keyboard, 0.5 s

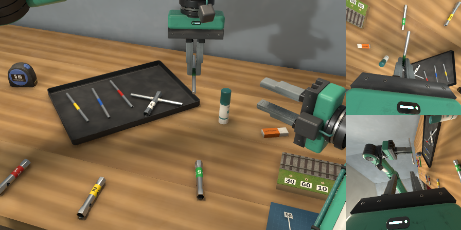R 164 394 579, -76 0 66, 0 100 0, 36. L 44 432 737, -1 99 -14, -100 -1 4, 7. Camera 624, 0 60 80, 100 0 0

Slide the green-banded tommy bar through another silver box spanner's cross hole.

L> d24 r36 s65 q39 x7
